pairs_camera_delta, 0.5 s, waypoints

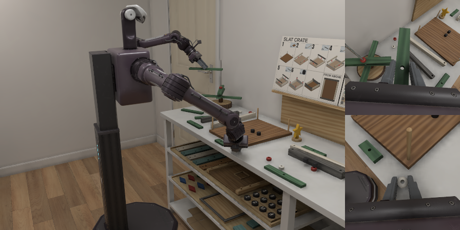R 314 167 1578, 19 46 87, 97 3 -23, 22. L 217 -317 2114, 68 73 -4, -36 29 -89, 29. Base. Camera 668, -4 -95 -30

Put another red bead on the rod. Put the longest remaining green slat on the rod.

R: position x=-1 y=+1 z=+0 rotation rx=+0.5 ry=+0.6 rz=+0.2 grip=-22 | L: position x=+68 y=-77 z=+55 rotation rx=-0.6 ry=-16.7 rz=-5.4 grip=-29 | base forward=+0 left=+0 turn_left=+0.0
